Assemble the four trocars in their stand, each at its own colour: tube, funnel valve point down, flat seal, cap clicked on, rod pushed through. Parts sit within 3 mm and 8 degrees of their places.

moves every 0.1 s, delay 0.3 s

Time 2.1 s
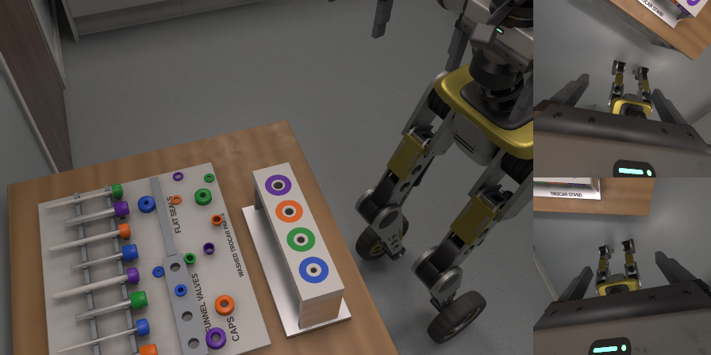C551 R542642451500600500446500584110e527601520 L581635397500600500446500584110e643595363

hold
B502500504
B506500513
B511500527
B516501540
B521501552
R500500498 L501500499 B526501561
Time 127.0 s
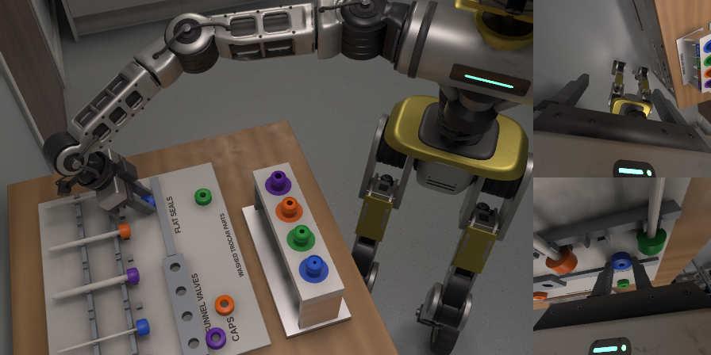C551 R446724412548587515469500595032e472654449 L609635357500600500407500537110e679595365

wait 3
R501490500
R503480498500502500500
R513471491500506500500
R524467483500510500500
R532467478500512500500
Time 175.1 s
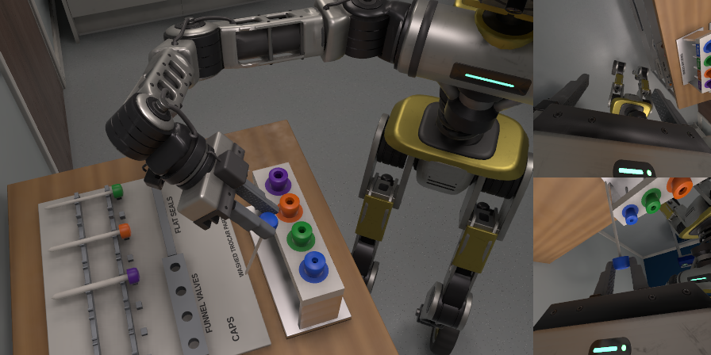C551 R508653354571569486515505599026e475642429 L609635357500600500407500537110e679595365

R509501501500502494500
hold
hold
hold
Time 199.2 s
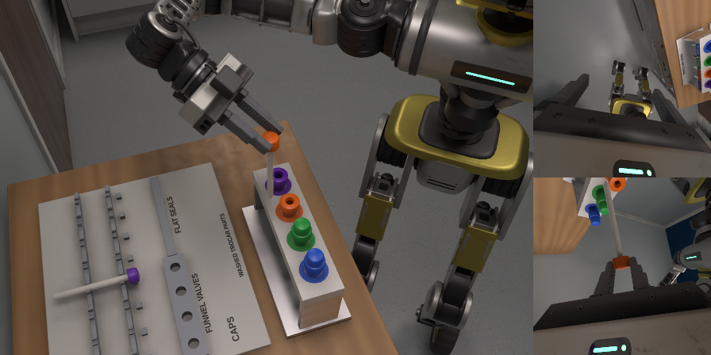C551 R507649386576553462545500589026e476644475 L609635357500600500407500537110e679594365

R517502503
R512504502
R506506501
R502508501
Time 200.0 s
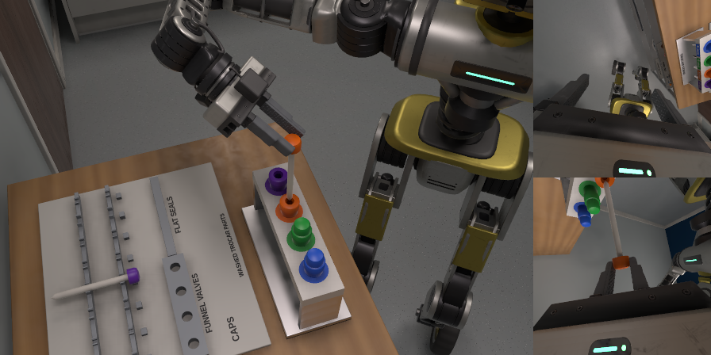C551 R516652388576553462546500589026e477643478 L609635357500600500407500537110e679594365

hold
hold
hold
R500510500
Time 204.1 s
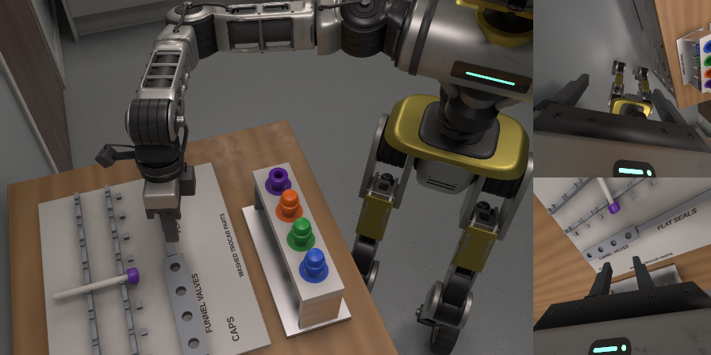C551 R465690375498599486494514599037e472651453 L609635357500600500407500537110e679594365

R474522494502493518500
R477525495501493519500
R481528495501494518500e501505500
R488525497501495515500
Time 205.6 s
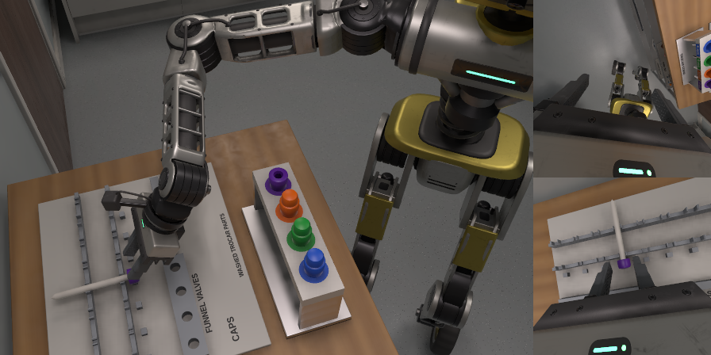C551 R445711370449585484469500595037e473656451 L609635357500600500407500537110e679593364

R500519500
R501515500
R501510500
R500505500
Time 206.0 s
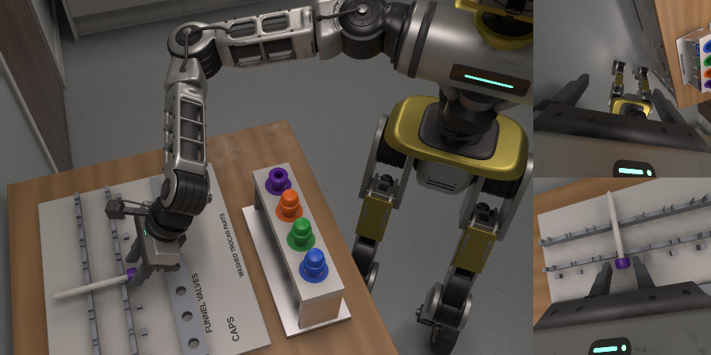C551 R445718370449585484470500595037e473659450 L609635357500600500407500537110e679595365

hold
hold
R500500500500500500463
hold
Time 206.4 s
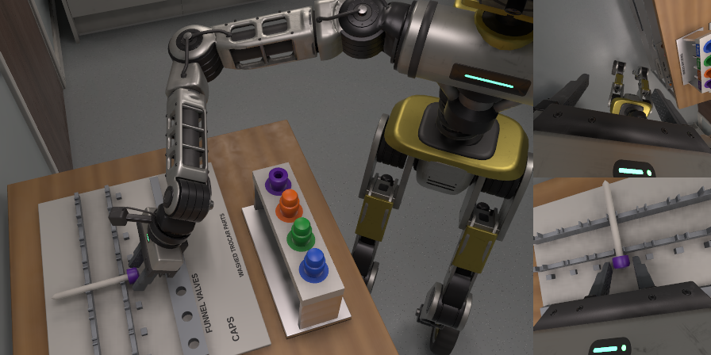C551 R446721370449585484470500595037e473661450 L609635357500600500407500537110e679595365

hold
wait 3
R500488500
R501476501500500499500
R505469502498503493500
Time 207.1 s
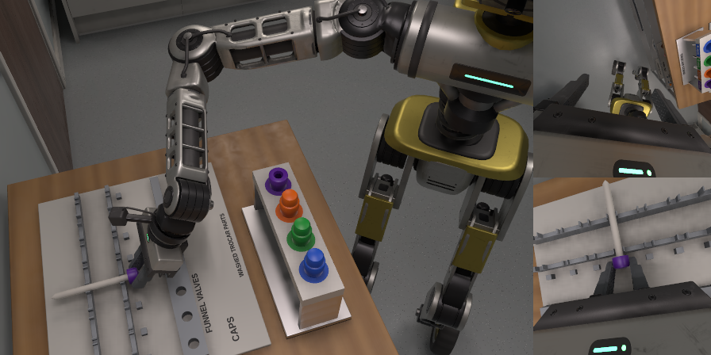C551 R446721370449585484470500595026e473661450 L609635357500600500407500537110e679595365

R510468505497507487500
R515468507497509483500
R518469509497509483500
R519471510496509483500
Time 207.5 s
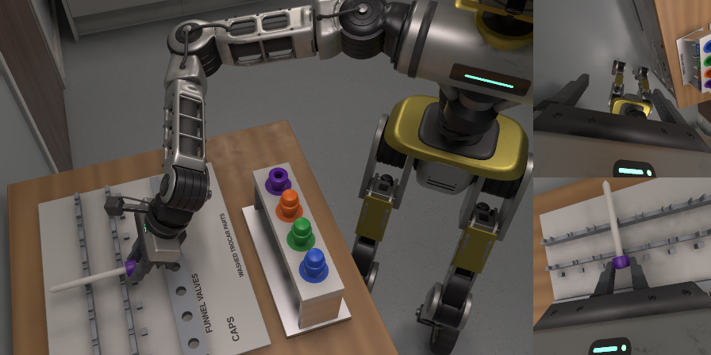C551 R446713371452587484472502596026e473658451 L609635357500600500407500537110e679595365

R520471511496508483500
R521472511497508482500
R521472511497509482500
R521473511497509483500
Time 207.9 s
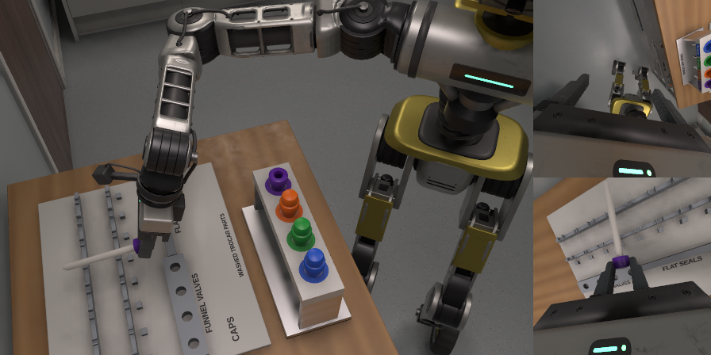C551 R454700374473595484486513598026e472654455 L609635357500600500407500537110e679595365

R521473512496509483500
R522474512496509483500
R522474512496508482500
R522474512497508482500
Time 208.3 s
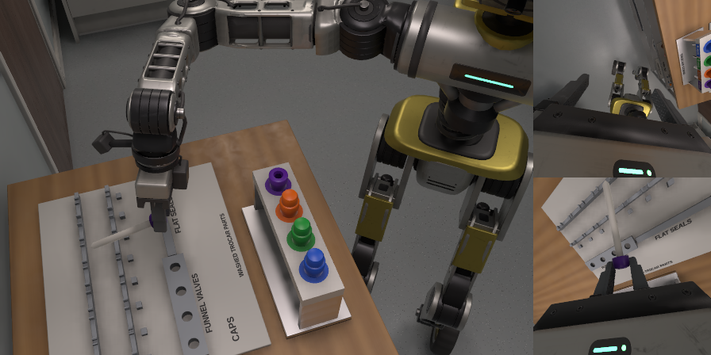C551 R463688379496598481503519598026e472651459 L609635357500600500407500537110e679595365

R521474512497509483500
R522474513497509483500
R522475513496508483500
R522475513496508483500
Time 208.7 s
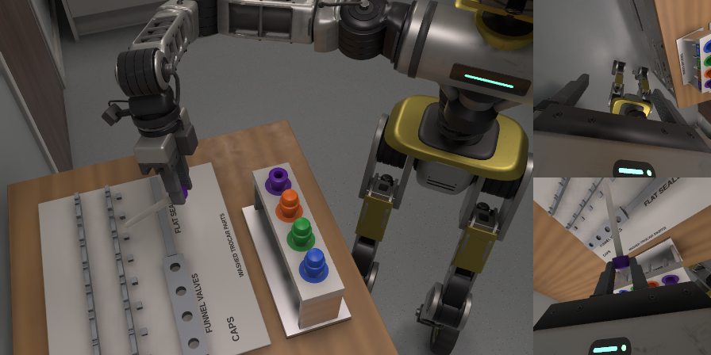C551 R472677384518595475521522595026e473648465 L609635357500600500407500537110e679595365

R522476513496509482500
R523476513496509482500
R523476513496508483500
R523477514496508483500
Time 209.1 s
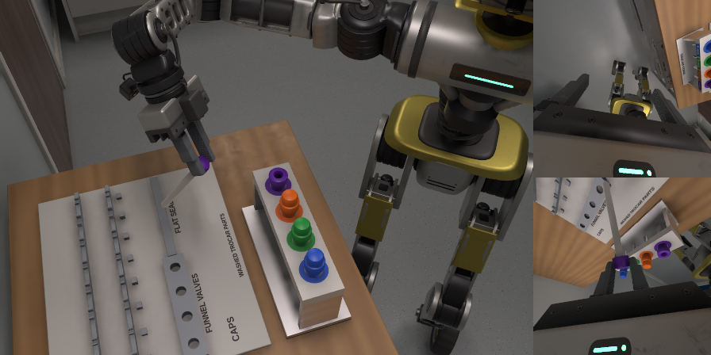C551 R480667389534588467536520591026e475645474 L609635357500600500407500537110e679595365

R523478514497508482500
R524480515497509482500e516496527
R524483514496508483500
R520491512496507487500
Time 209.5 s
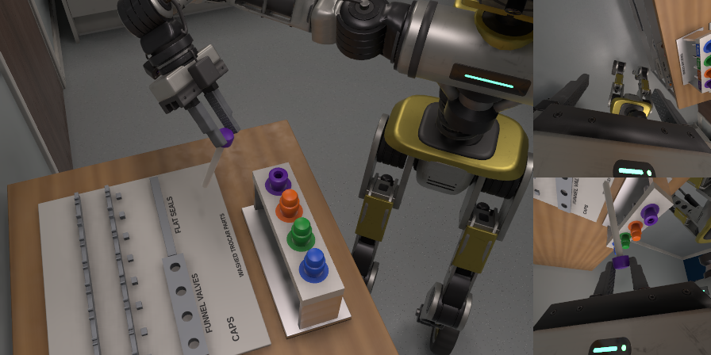C551 R491655395552573456554513584026e480642485 L609635357500600500407500537110e679595365

R513499509498505490500
R506502504
R502501501500500498500
hold
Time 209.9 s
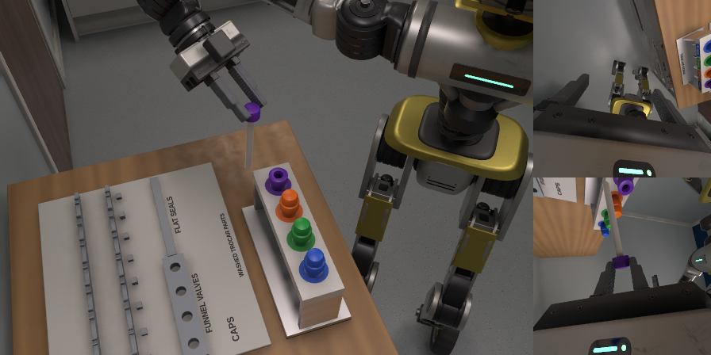C551 R501649401562557445565503576026e488640497 L609635357500600500407500537110e679595365

hold
hold
hold
hold
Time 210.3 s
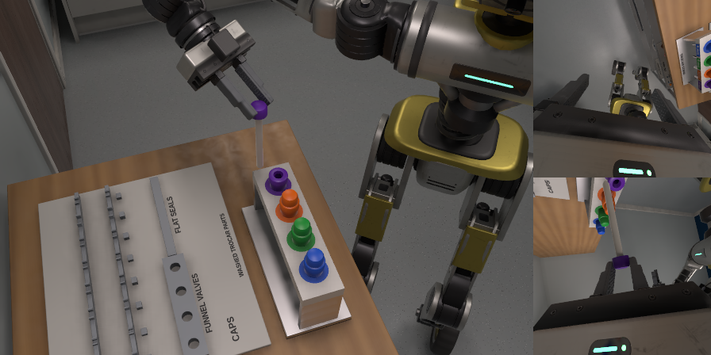C551 R503649402564553444566500575026e490640499 L609635357500600500407500537110e679595365

R506501499
R513501499
R517501499
R517502499
R513504499
R507506499
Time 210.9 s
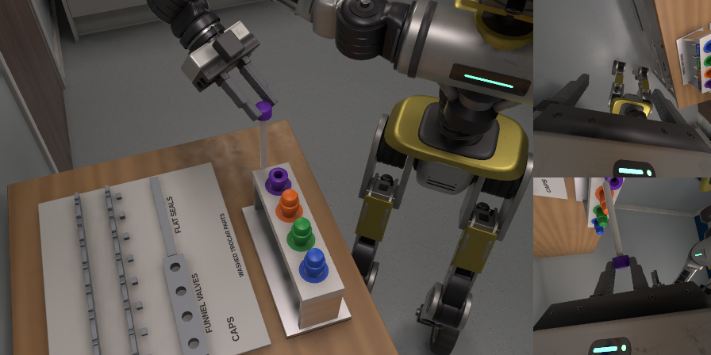C551 R505649402563553444567500575026e490640500 L609635357500600500407500537110e679595365

R502507500
R500508500
R500509500
R500508500
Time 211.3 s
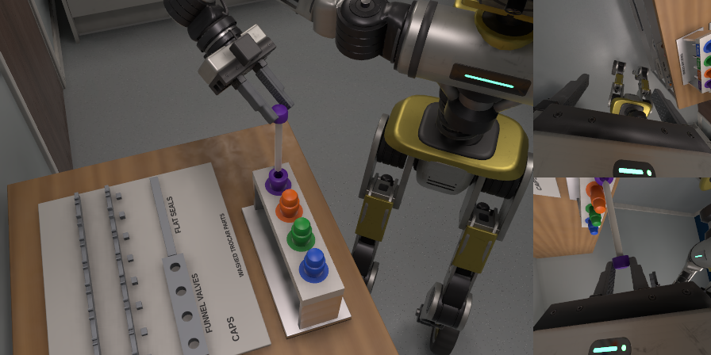C551 R511651402563553444567500575026e491640501 L609635357500600500407500537110e679595365

hold
R500501500
hold
hold
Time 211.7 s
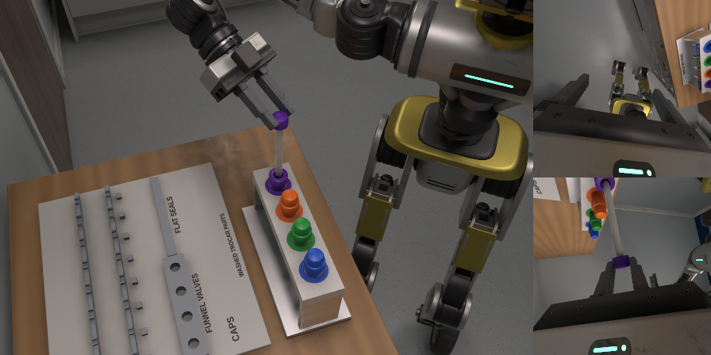C551 R511654402563553444566500575026e492639502 L609635357500600500407500537110e679595365

R500511500
R500523500
R500531500
R500535500
R500538501
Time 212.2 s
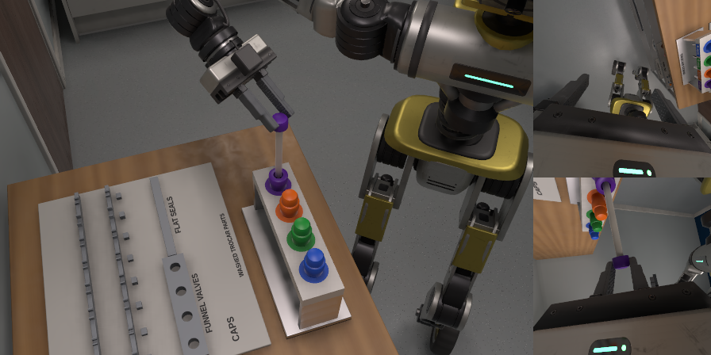C551 R511655402563553444567500575026e492639502 L609635357500600500407500537110e679595365

R500537501
R500535500
R500532500
R499525500
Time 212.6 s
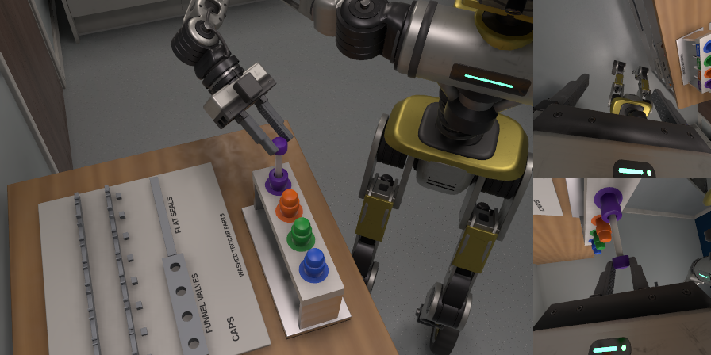C551 R511671402564553444566500575026e493639503 L609635357500600500407500537110e679595365

R500516500
R500508501
R500502501500500500511
hold
